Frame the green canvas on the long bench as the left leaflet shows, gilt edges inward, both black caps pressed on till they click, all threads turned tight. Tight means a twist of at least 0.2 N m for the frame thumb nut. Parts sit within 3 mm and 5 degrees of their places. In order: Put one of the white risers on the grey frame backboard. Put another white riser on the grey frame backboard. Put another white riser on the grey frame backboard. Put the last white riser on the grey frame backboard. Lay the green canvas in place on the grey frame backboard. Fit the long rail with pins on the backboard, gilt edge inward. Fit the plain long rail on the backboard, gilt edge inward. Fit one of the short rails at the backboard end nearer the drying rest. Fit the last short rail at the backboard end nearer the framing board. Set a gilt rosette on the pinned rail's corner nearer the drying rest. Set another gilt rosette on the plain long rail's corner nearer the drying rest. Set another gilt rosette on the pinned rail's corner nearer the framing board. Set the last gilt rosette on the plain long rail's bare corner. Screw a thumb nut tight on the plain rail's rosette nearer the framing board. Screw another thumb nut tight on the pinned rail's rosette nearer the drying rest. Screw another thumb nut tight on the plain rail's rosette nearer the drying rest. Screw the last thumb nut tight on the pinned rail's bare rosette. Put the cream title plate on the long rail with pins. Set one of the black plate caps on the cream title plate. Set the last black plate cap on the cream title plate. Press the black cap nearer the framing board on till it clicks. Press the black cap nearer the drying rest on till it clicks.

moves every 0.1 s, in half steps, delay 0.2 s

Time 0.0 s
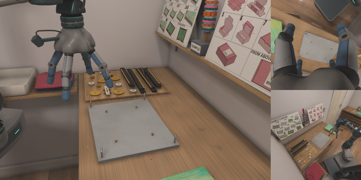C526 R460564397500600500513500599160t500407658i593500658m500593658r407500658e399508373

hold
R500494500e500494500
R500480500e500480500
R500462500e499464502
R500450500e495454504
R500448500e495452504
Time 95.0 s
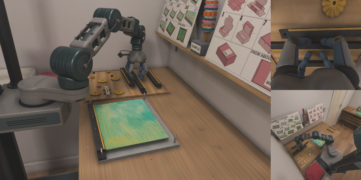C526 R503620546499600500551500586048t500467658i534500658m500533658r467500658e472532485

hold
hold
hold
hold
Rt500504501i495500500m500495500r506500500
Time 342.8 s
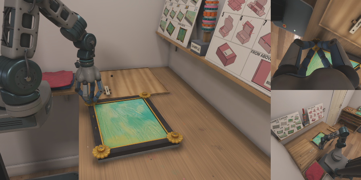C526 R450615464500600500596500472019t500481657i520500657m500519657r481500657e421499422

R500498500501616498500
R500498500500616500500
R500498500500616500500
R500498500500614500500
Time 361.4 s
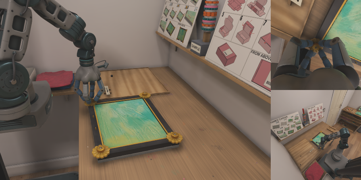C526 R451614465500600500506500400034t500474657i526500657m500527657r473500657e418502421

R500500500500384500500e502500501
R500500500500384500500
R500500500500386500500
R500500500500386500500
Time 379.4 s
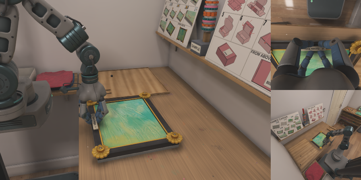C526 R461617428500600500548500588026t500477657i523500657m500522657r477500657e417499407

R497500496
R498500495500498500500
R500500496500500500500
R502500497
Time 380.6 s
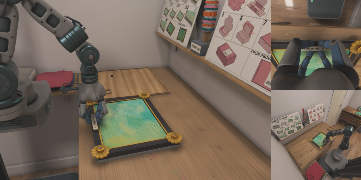C526 R461617428500600500548500588026t500477657i523500657m500522657r477500657e417499407

hold
R500502500t500503499i495500498m500494498r505500498
Rt500499500i501500500m500499500r499500500
Rt500498500i502500500m500502500r498500500
Rt500496500i504500500m500505500r496500500
Rt500494500i505500500m500507500r494500500
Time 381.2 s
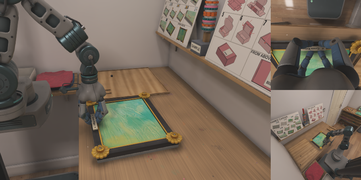C526 R461617428500600500548500588028t500475658i525500657m500523657r476500657e417499407

Rt500494500i506500500m500508501r492500501
Rt500497500i503500500m500508501r492500501
Rr496500501
R502486501m500501500r500500501
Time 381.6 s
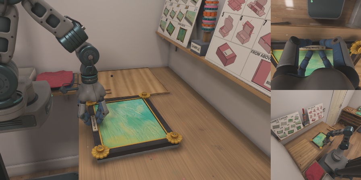C526 R461617428500600500548500588042t500469658i531500657m500530657r469500657e417499407

R502462501m500499500r502500500
R511450513m500498500
R528456532
R539472545
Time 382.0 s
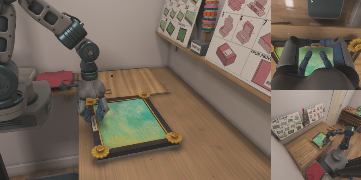C526 R461612428500600500548500588043t500469658i531500657m500531657r469500658e415498406

R537486541
R526494528
hold
R503500504
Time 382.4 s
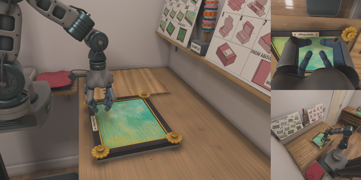C526 R468607436500600500548500588042t500469658i531500657m500530657r469500657e417498408

hold
hold
hold
R493496526t500506500i495500500m500494500r506500500
R487492557t500512500i489500500m500488500r512500500
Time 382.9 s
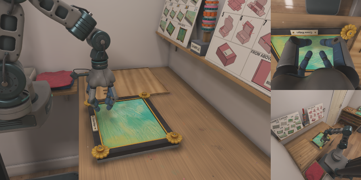C526 R469607437500600500548500588042t500469658i531500657m500530657r469500657e419498409

R480492585t500512500i489500500m500488500r512500500e507506529
R476496599502500501500t500511500i489500500m500488500r512500500e512510536
R474500604t500506500i496500500m500495500r505500500
R475500605502502501500t500504500i495500500m500496500r505500500
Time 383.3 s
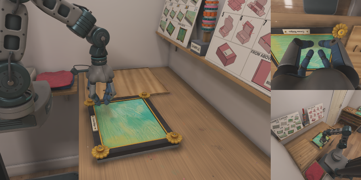C526 R466606450500600500548500588019t500481658i521500657m500519658r480500658e420499414

R475500605502502501500t500502499i498500499m500497499r503500499
R474500604t500506497i491500496m500490496r509500496
R474500604504500500500t500501500i497500500m500499500r501500500
R474500607t500499501
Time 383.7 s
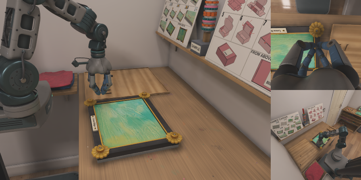C526 R461606472499600501549500587008t500487657i516500657m500514657r486500657e425501425

R475500605
R475500605502502501500
R475500605e512526569
R475500605504500500500
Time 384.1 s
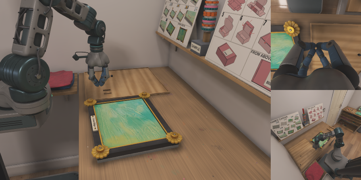C526 R456606492499600502549499587007t500487657i514500657m500513657r487500657e429503436

R474500604504500500500
R474500604
R475500605
R475500605503502499500
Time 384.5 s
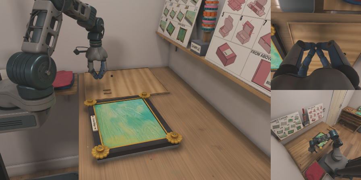C526 R451606517499600504550498587007t500487658i513500657m500513657r487500657e432509455

R475500605504502500500
R474500604
R474500604
R475500605e497542583
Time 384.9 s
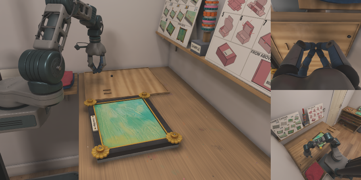C526 R446606536498600504551497586007t500487658i513500657m500513657r487500657e433514468

R475500605503502499500
R476504601504502500500
R478520588
R483536571
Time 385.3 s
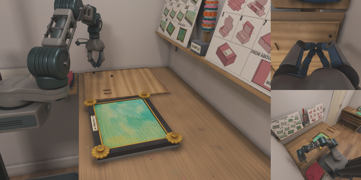C526 R441606561498600505551496586007t500487658i513500657m500513657r487500657e433524490

R489542540
R497538514
R502522501
R501508498
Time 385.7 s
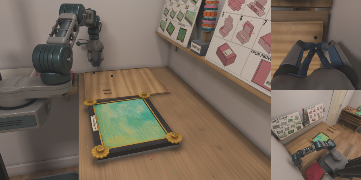C526 R437612573498600506551496586007t500487658i513500657m500513657r487500657e432529500

hold
hold
hold
hold
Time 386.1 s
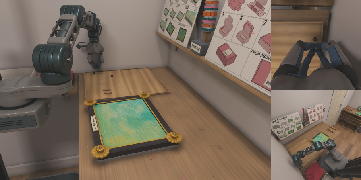C526 R437615574498600507551495586007t500487658i513500657m500513657r487500657e432530500

R489514496
R477526492
R477532492
R487528495
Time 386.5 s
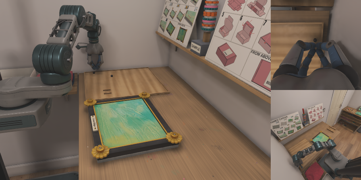C526 R436617573498600507551495586007t500487658i513500657m500513657r487500657e431530500

R495522493497498498500
R504516489494498499500
R511508481492500498500
R517504473490502497500
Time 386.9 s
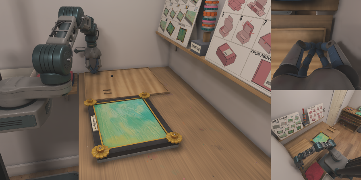C526 R434622572499600505551496586007t500487658i513500657m500513657r487500657e430532500

R519504467
R519504467
R521504466i500500501e510496474
R521504466e510496474
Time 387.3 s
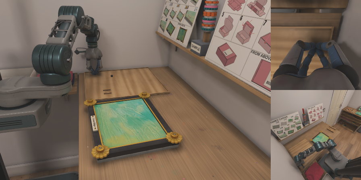C526 R437622566500600501551499586007t500487658i513500657m500513657r487500657e431530498

R520504465e509492475
R520504465e509492475
R520504465
R521504466m500501501
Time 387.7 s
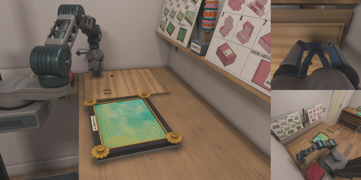C526 R441622559500600501551499586008t500487658i513500658m500513657r487500657e432529492

R520504465
R520504465i501500500
R520504465
R521504466
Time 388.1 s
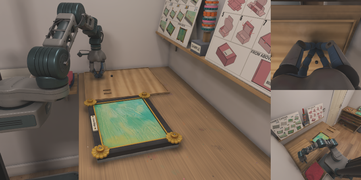C526 R444622552500600501551499586008t500487658i513500658m500514658r487500657e434527487

R519502467
R517496470
R513476482m500499500
R508456493m500499499
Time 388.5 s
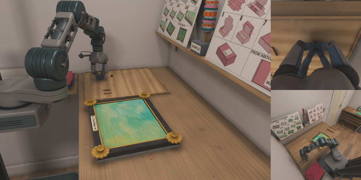C526 R448622547500600501551499586008t500487658i514500658m500514658r487500657e435525483

R510442503i499500500
R516440504
R520446505
R516456504
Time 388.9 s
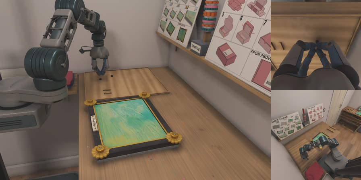C526 R451611546500600501551499586007t500487658i514500658m500513657r487500657e436520479

R508474502
hold
hold
hold
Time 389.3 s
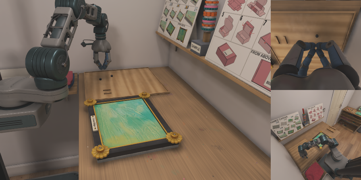C526 R453605546500600500551500586007t500487658i513500658m500513657r487500657e436518479

hold
Rt500496502i506500502m500504502r494500502
Rt500476507i534500508m500523507r466500508
Rt500450507i574500502m500552507r426500502
Rt500436500i594500483m500568500r406500483
Rt500447493i574500475m500558493r431500480
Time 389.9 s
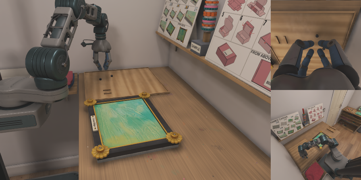C526 R453605546500600500551500586056t500461665i546500666m500536664r454500666e436518479

Rt500469492
Ri518500487m500515495r486500490
Ri509500493r488500491
Rr490500492
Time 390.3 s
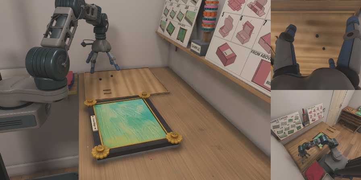C526 R453605546500600500551500586160t500409658i617500644m500590659r387500647e436518479

R499500502500486500500t500512500m500489500
R497500505500462500500t500512500e500508504
R493500508500442500500t500511499m500489499
R493500508500428500500t500510499m500490499
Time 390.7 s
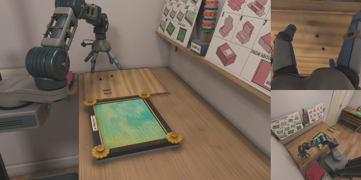C526 R452605547500600500541500591149t500417658i624500638m500585658r376500638e436519479

R493500508500422500500t500511500m500489500
R493500508500420500500t500512500m500488500
R491500509500420500500t500512500m500488500
R491500509500420500500t500512500m500489500e497506505
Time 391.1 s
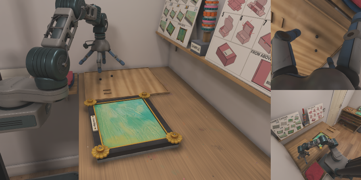C526 R451605548500600500487499599123t500430657i624500638m500572658r376500638e436519480

R492500509500420500500t500512500m500489500e498508508
R493500508500422500500t500512500m500488500e498506508
R492502509501420498500t500512500m500488500e495506504
R492504509501420498500t500512492m500488500
